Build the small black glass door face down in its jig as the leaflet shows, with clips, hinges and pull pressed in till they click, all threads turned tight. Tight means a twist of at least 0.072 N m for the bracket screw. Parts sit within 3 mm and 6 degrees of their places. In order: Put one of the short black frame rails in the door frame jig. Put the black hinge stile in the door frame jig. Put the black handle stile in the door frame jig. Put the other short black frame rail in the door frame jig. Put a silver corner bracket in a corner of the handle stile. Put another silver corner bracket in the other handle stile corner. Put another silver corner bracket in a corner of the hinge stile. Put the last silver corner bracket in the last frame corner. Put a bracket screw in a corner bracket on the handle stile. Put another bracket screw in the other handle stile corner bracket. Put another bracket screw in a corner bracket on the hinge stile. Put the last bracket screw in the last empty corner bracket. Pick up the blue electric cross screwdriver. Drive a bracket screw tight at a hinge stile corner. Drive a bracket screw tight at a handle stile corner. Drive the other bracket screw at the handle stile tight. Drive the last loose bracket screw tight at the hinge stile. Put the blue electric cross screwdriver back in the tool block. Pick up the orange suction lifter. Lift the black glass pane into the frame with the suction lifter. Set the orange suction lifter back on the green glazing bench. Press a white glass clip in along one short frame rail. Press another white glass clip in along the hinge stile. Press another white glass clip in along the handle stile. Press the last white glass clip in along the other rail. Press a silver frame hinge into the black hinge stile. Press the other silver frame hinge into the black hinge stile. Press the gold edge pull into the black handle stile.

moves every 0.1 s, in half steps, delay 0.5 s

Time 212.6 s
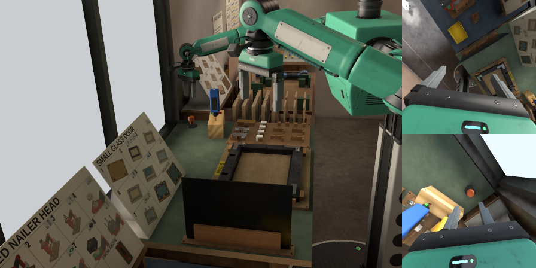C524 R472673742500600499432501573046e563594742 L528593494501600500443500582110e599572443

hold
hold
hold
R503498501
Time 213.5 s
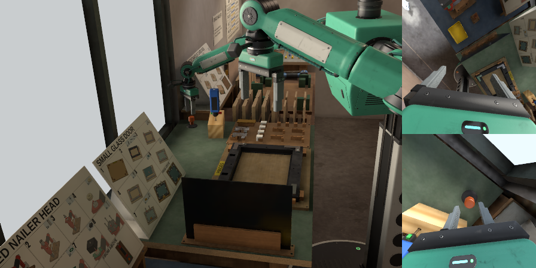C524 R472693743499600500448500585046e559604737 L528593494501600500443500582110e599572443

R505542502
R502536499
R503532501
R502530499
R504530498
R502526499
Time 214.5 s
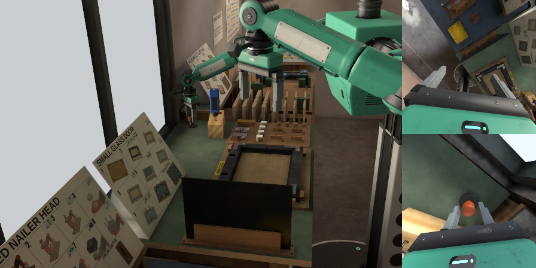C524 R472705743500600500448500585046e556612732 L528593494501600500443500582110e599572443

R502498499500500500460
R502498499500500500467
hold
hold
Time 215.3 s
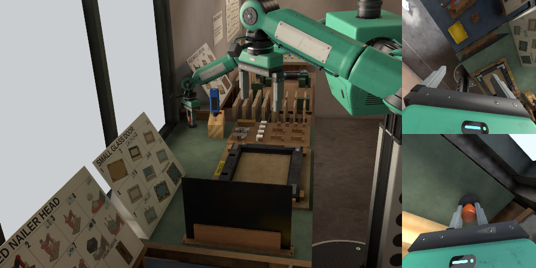C524 R472708743501600500448500585028e555613731 L528593494501600500443500582110e599572443

R508430480488504495500
R508430467487504493500e503468510
R510436457487504491500e501468506
R512442444487504491500
R513444433485506492500
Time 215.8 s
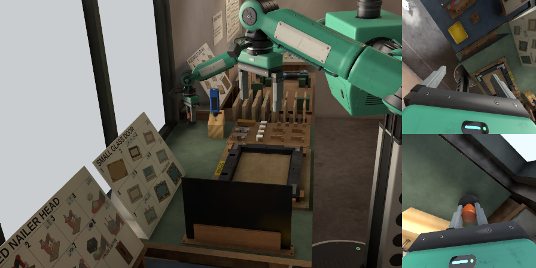C524 R472700742502600497449503586028e557609734 L528593494501600500443500582110e599572443

R516450420485506492500
R518456412484506490500
R519462401481506489500
R519464392479506490500
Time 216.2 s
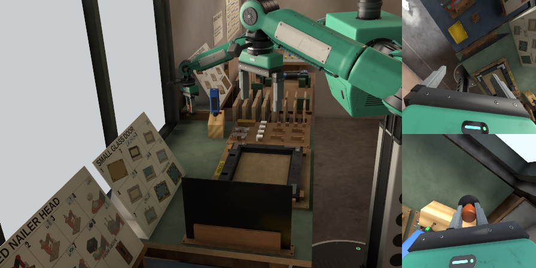C524 R474687733507599488452514587028e559602737 L528593494501600500443500582110e599573443

R520470385478508491500
R522474379478508491500
R522476375477508489500e483506484
R522476375477508489500e479506481
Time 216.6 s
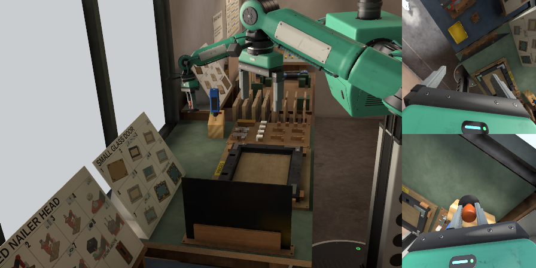C524 R477678715512596476458527587028e560599738 L528593494500600500443500582110e599573443

R519476374478508491500e481512480
R522478375476508492500e481516480
R522478375476508492500
R521476377476508492500
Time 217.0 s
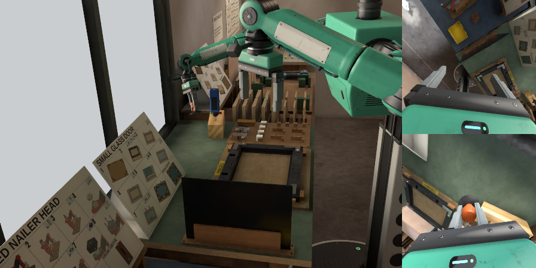C524 R481672690517590460465543583028e559600737 L528593494501600500443500582110e599573443

R520474376476508492500
R518476376477508494500
R518476376477508494500
R521476377477508494500e476524465
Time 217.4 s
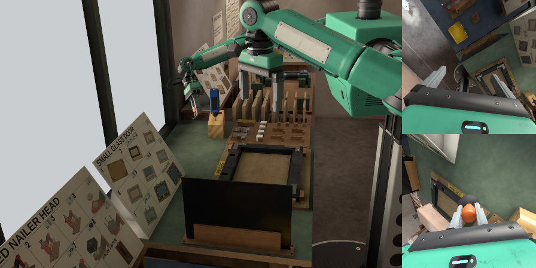C524 R484668667519583447472556578028e556601735 L528593494501600500443500582110e599573443

R521476377475508495500e475522463
R519474378475508495500
R517476379475508495500
R518476381475508495500
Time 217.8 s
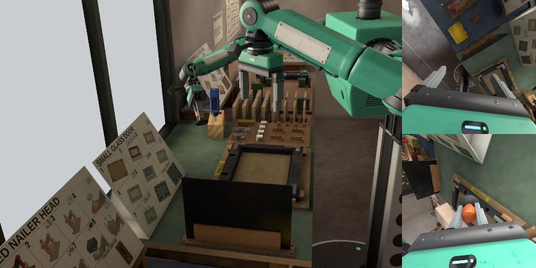C524 R487663640520572433480570569028e552606730 L528593494501600500443500582110e599573443

R517474379476510497500
R519474378476510497500
R520474380476508497500
R518474381476508497500
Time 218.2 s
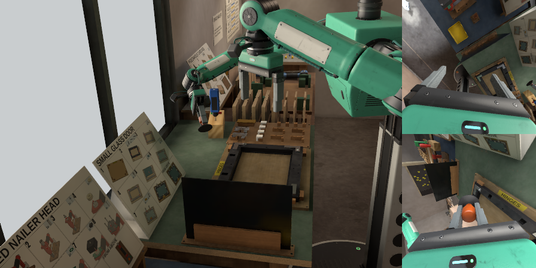C524 R491658611518556419488583555028e546612720 L528593494501600500443500582110e599573443

R515474380476510497500
R515474380474510497500
R518474381475510499500
R519474383475508499500
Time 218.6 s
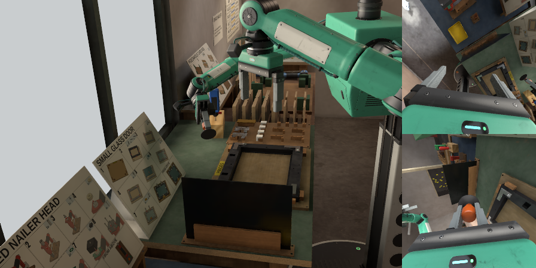C524 R494654588515543411493590542028e542617712 L528593494501600500443500582110e599573443

R516474382475508499500
R515476383475510499500
R509478394478510500500
R506482410482508500500
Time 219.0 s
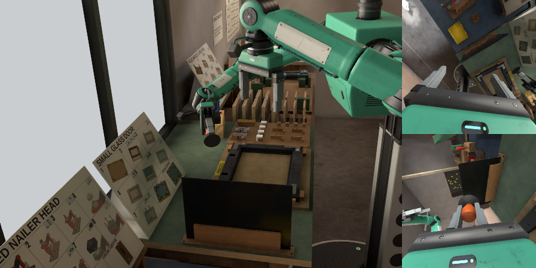C524 R498648559510524403498597524028e538629693 L528593494501600500443500582110e599573443

R500488433487506500500
R495494455491504500500
R497496481494502501500
R502498495
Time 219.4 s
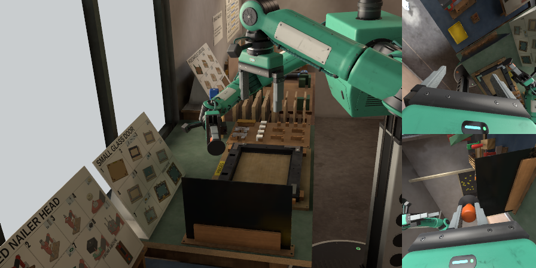C524 R500644537505509401499600509028e538636678 L528593494501600500443500582110e598573443

hold
hold
hold
hold
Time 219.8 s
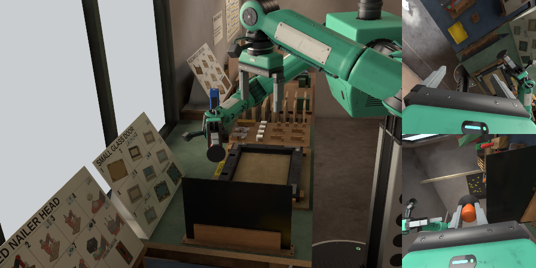C524 R499642524502500400500600500028e541643662 L528593494501600500443500582110e598573443

R503496505
hold
hold
R502498504
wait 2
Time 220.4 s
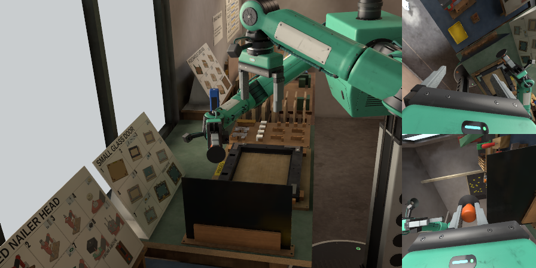C524 R500642523501500400500600500028e541644661 L528593494501600500443500582110e598573443

B498502498
B492510491
B483521482
B475532473
B468540466
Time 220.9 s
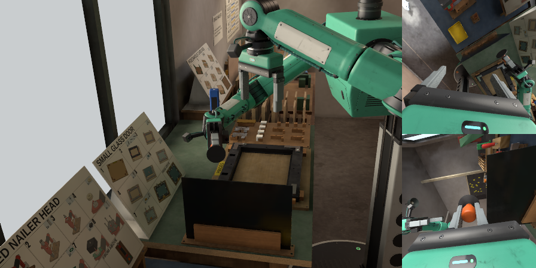C524 R499642524501500400500600500028e541644662 L528593494501600500443500582110e598573443

B463547460
B461549457
B462549457
B464546460
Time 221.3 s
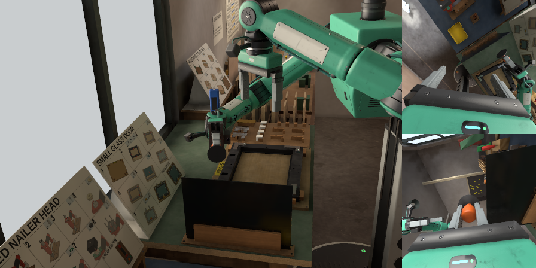C524 R502642524497499400500600500028e550644659 L529593492501600500447500585110e598573437

B469541466
B475532473
B482522481
B491510491
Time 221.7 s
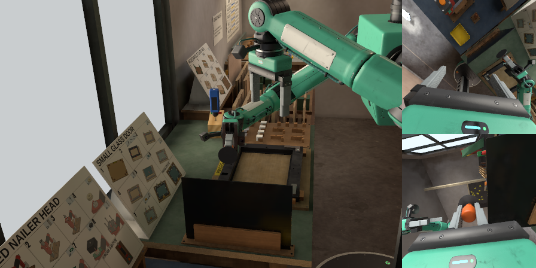C524 R509642520486500401499600500028e568644652 L533593486500600500457500590110e595573427

hold
hold
hold
hold
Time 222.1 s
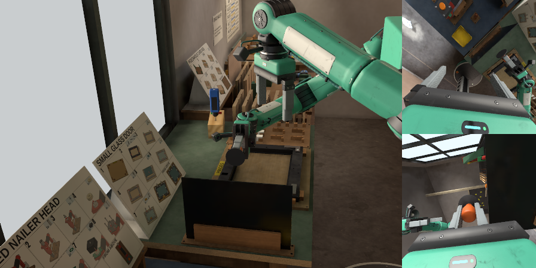C524 R514642517476500403499600500028e589644641 L535593481501600500466500594110e590572415

hold
hold
hold
hold
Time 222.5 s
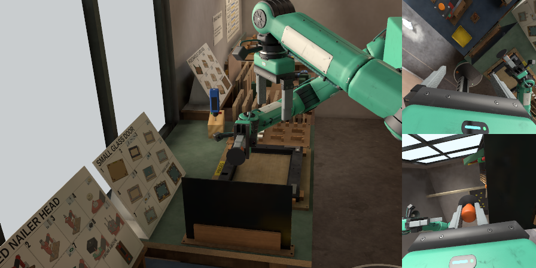C524 R514642518476500403500600500028e590644640 L534593482501600500466500594110e589572414

hold
hold
R505522506
R506550513
